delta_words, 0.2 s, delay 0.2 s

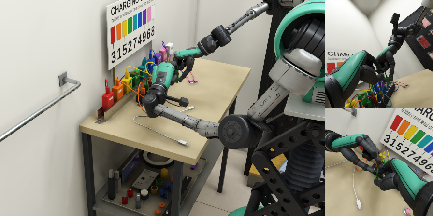R 82 625 1323, -24 96 -16, -95 -20 24, 0, tips 16 37 124, 17 59 125, 7 45 63, -10 43 56, -22 42 51. L 69 589 1295, 33 35 88, -2 93 -36, 9, tips 15 -30 124, 15 -64 125, 7 -43 74, -10 -41 65, -22 -39 59. Base. Camera 744, 2 50 87, 100 -4 0

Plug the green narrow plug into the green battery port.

Rt503525489i504475488m500500500r500500500l501500500 L left 3 up 4 near 9 open 5t500503500i500496500m500500500r500501501l501499500 B500500500
